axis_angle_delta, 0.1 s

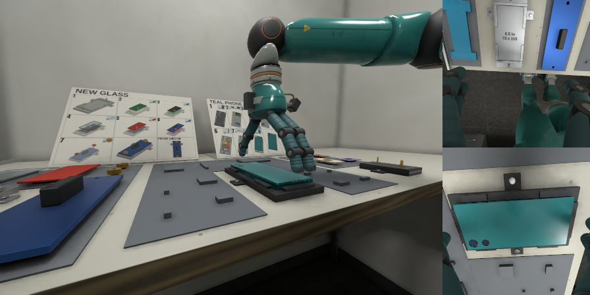R 426 -225 40, -1 0 -100, -100 1 1, 126, tips 0 -93 133, 12 92 135, -12 91 135. L 367 217 214, 0 0 -100, 0 -100 0, 126, tips 0 75 145, 12 -74 147, -12 -74 147. Base. Camera 178 -33 91, 93 -36 -8, -36 -93 0

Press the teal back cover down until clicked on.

right position: 0.0 0.0 0.1; rotation: 0.17 0.85 -0.50 0.1; thumb: 0.0 0.5 0.4; index: 0.0 -0.4 0.3; middle: 0.0 -0.4 0.3
left position: 0.0 0.0 0.0
base: 0.0 0.0 0.0
